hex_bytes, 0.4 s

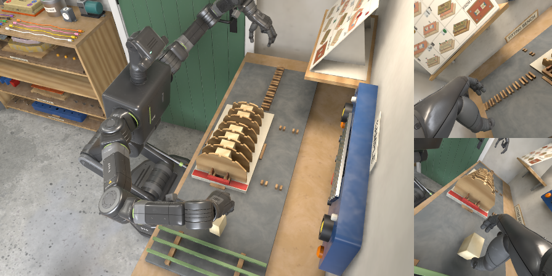R -42 949 487, 0 100 1, 49 -1 87, 69, tips 15 5 124, 24 89 125, 6 89 126, -10 40 66, -21 39 60. L 174 828 1243, 0 100 4, -93 -2 37, 62, tips 15 -8 124, 24 -85 126, 7 -85 126, -10 -40 66, -21 -39 59. Base. Camera 1071, -6 76 65, 100 8 0

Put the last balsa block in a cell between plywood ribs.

7FA7F480B80080080049580080080080080080080080080080080080080080080080080080080080080059C800800800800800800800800800800800800800800800800800800
